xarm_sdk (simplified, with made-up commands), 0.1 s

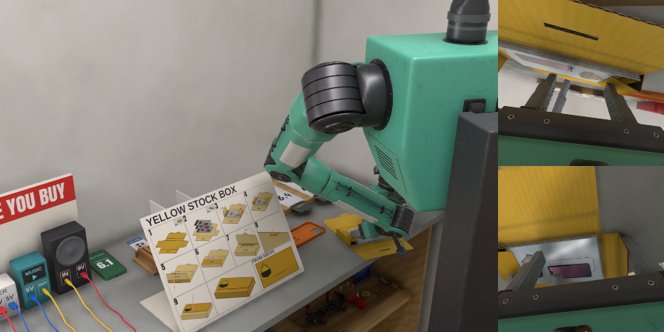R 569 -122 24, -3 13 -99, 16 -98 -13, 110. L 517 -46 32, 81 9 -58, -17 98 -8, 70. Base. Camera -931 629 926, 90 -19 -40, -21 -98 -1
right.set_servo_cartesian([568.9, -121.8, 24.2, -172.3, 0.5, 9.3])
right.set_gripper_position(850)
left.set_servo_cartesian([516.6, -46.5, 32.2, -172.6, 54.2, -164.4])
left.set_gripper_position(539)
base.move(0.0, 0.0, 0.0)

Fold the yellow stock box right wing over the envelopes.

right.set_servo_cartesian([568.6, -118.7, 29.4, -172.1, 0.6, 9.3])
left.set_servo_cartesian([516.3, -47.1, 30.0, -171.6, 53.7, -163.6])
left.set_gripper_position(538)
